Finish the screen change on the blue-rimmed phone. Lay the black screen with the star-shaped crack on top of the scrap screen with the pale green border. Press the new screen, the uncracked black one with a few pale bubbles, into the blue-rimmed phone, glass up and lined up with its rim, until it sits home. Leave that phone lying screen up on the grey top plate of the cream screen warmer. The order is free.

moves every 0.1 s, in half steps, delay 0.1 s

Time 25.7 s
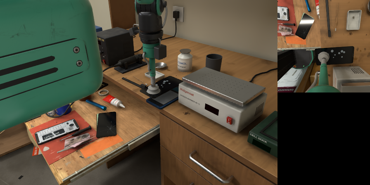C530 R508594408500600500576500565000e492460368

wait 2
R503502503
hold
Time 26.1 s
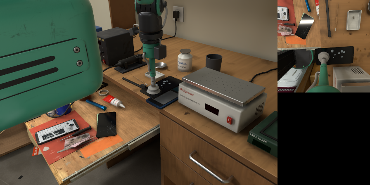C530 R508594408500600500576500565000e492460368

R504502502
hold
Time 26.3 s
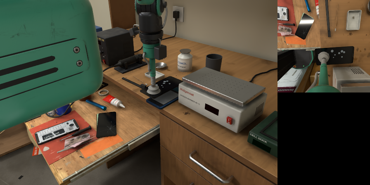C530 R508594408500600500576500565000e492460368

hold
R507508496
R515514492
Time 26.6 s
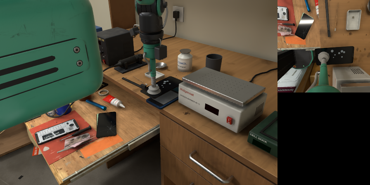C530 R508594408500600500576500565000e493461368

R519522491
R522524491500498500500
